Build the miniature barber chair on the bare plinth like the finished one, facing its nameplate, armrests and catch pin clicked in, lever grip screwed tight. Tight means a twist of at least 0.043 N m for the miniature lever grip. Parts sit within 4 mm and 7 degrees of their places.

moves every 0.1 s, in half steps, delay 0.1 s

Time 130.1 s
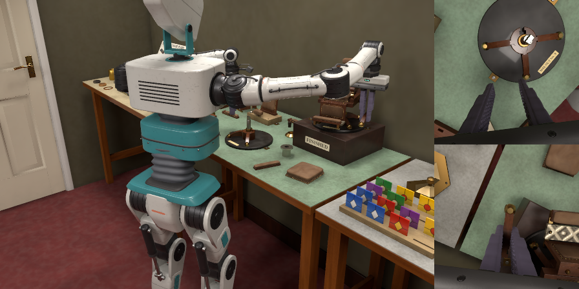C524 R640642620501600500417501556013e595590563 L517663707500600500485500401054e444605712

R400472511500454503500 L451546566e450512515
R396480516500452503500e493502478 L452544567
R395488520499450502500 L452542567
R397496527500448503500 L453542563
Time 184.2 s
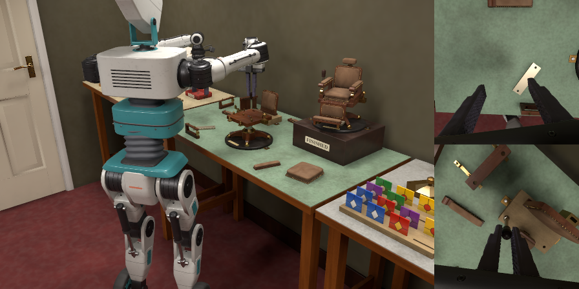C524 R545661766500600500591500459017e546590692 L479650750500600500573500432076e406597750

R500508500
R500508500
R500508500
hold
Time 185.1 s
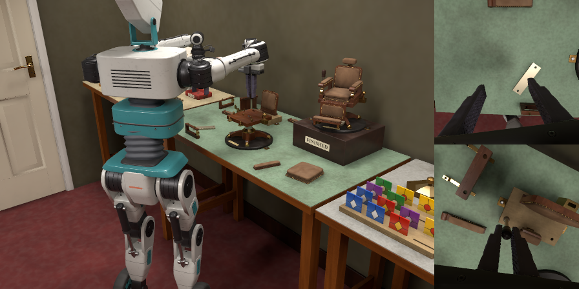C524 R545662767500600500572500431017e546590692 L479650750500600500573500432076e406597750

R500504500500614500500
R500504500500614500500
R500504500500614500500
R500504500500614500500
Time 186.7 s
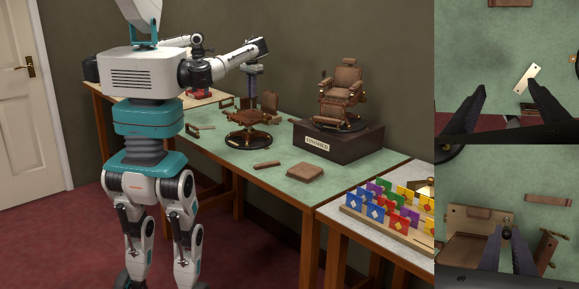C524 R545662767500600500449499586017e545585692 L479650750500600500573500432076e406597750

R501504498498614499500
R501504498499614502500e495490503
R500504497499612502500
R500504497498612499500
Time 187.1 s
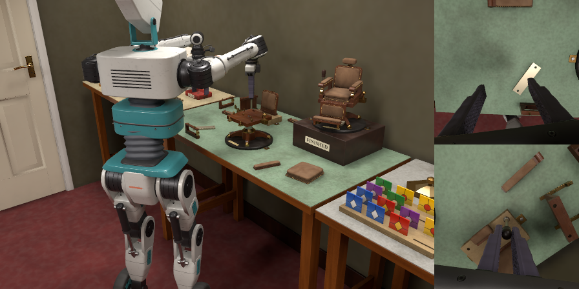C524 R545662767500600500530500595017e544584692 L479650750500600500573500432076e406597750

R500504497498614499500
R500504497499606502510
R500504497499566502500
hold
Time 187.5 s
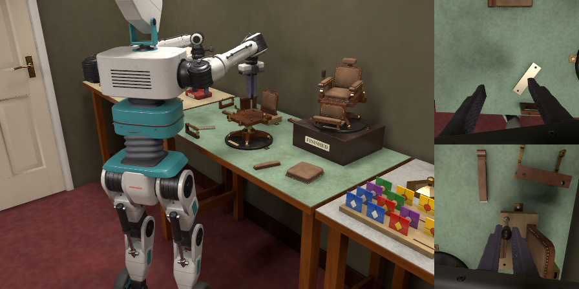C524 R545662767500600500591500542017e544582692 L479650750500600500573500432076e406597750

R500504500
hold
R499498502500500500500
hold
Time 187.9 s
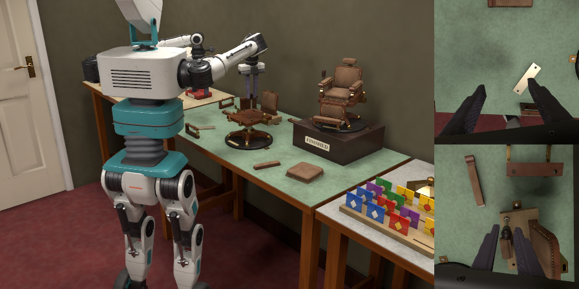C524 R545663766500600500594500533027e544582693 L479650750500600500573500432076e406597750

R500500500
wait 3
R500500500500452500500
R500500500500402500500
R500500500500384500500
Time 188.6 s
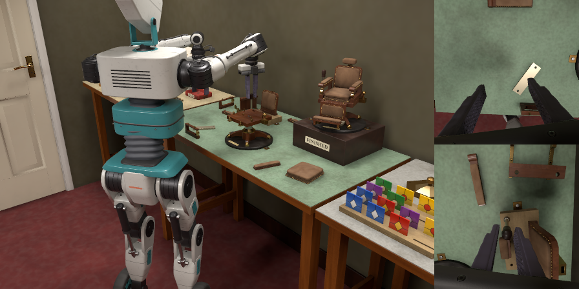C524 R545663767500600500589500546027e544582693 L479650750500600500573500432076e406597750

R500500500500384500500e502504501
R502500501500384500500
R499500502500382500500
R500500500500382500500
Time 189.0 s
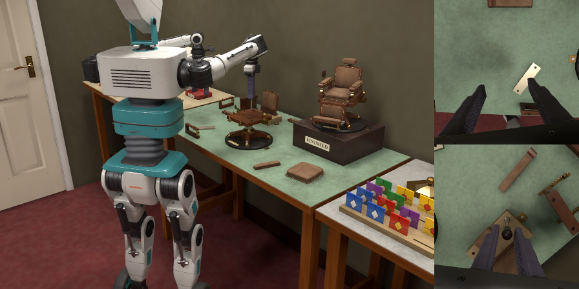C524 R545663767500600500522500598027e544584693 L479650750500600500573500432076e406597750

R501500498500384500500
R500500500502384501500
R499500502502384501500
R500502500500384500500
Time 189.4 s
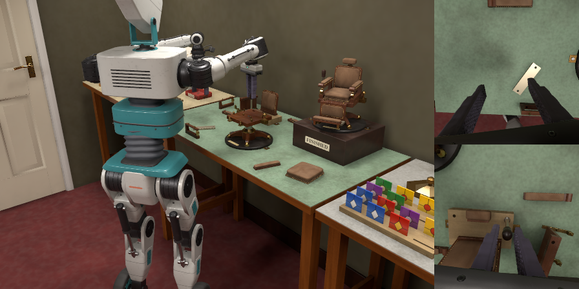C524 R545663767500600500438500579027e545586692 L479650750500600500573500432076e406597750

R500500500500382500500e500502500
R500500500500382500500
R500498500500384500500
R500500500500384500500
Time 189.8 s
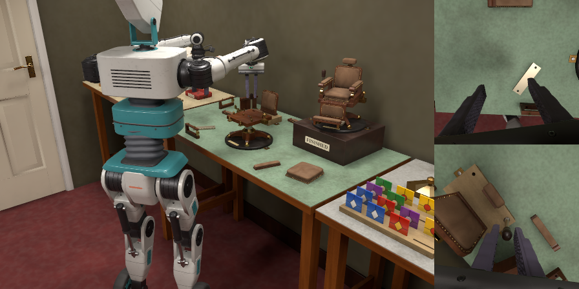C524 R545663767500600500400500502027e545587692 L479650750500600500573500432076e406597750

R500502500500384500500
R500502500499384502500
R500500500500382500500
R500498500500382500500e500498500
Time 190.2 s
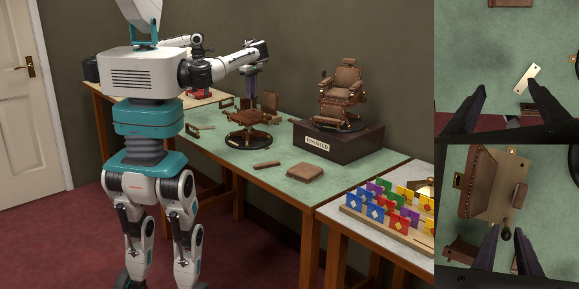C524 R545663767500600499435500424027e546589692 L479650750500600500573500432076e406597750

R500500500500384500500
R500500500500384500500
R500502500499384502500
R500500500499384502500
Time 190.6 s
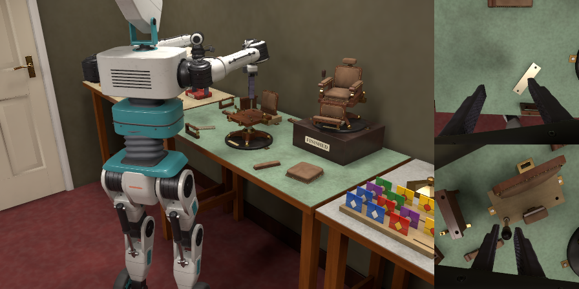C524 R545663767500600500518500402027e546590692 L479650750500600500573500432076e406597750

R500500500500382500500
R500500500500382500500
R500500500500392500493
R500500500500432500500
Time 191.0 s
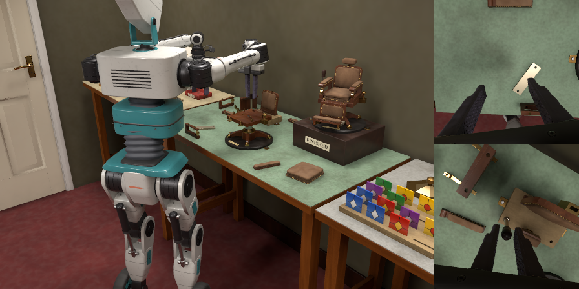C524 R545663767500600499588500452027e546591692 L479650750500600500573500432076e406597750

R500500500500476500493
hold
R500500500500500500493
R500500500500500500493
